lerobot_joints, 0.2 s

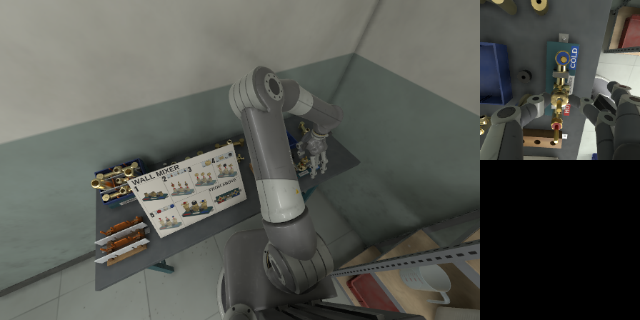R joints -19 50 -64 112 37 66 69, 496 -249 106, 0 0 -100, -94 -35 0, 30, tips 0 -28 175, 30 95 176, 0 25 177, -30 95 177. Torso joints 808. Camera 13 148 819, 59 -8 -80, -13 -99 0
{"j1.pos": -18.7, "j2.pos": 49.5, "j3.pos": -63.6, "j4.pos": 111.7, "j5.pos": 37.2, "j6.pos": 66.1, "j7.pos": 69.4, "grip.pos": 19, "thumb_x.pos": 0.0, "thumb_y.pos": -28.2, "thumb_z.pos": 175.1, "index_x.pos": 30.3, "index_y.pos": 94.7, "index_z.pos": 176.3, "middle_x.pos": 0.0, "middle_y.pos": 24.7, "middle_z.pos": 177.3, "ring_x.pos": -30.3, "ring_y.pos": 94.7, "ring_z.pos": 176.6, "t1.pos": 808.5}

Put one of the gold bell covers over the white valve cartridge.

{"j1.pos": -18.7, "j2.pos": 49.5, "j3.pos": -63.6, "j4.pos": 111.7, "j5.pos": 37.1, "j6.pos": 66.2, "j7.pos": 69.4, "grip.pos": 21, "thumb_x.pos": 0.0, "thumb_y.pos": -30.6, "thumb_z.pos": 175.2, "index_x.pos": 30.3, "index_y.pos": 94.3, "index_z.pos": 176.4, "middle_x.pos": 0.0, "middle_y.pos": 26.7, "middle_z.pos": 177.5, "ring_x.pos": -30.3, "ring_y.pos": 95.4, "ring_z.pos": 176.0, "t1.pos": 808.2}
